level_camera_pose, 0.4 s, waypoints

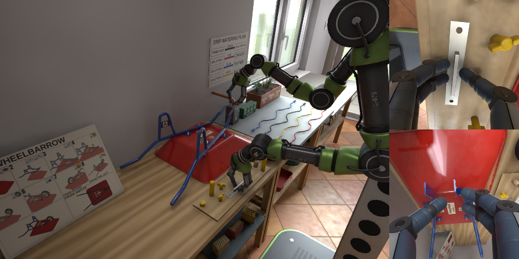R 216 506 1243, -25 93 -28, 75 0 -66, 20, tips 0 -19 145, 12 18 146, -12 18 146. L 188 701 798, 0 100 0, -73 0 68, 13, tips 0 16 146, 12 -14 147, -12 -14 147. Base. Camera 730, 0 48 88, 100 -1 0
R554627561475593472575500434020t500500500i500500500m500500500 L547675450500600500427500568013t500500500i500500500m500500500 B500500500

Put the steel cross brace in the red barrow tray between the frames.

L547675450500600500427500568002t500493500i500505500m500505500
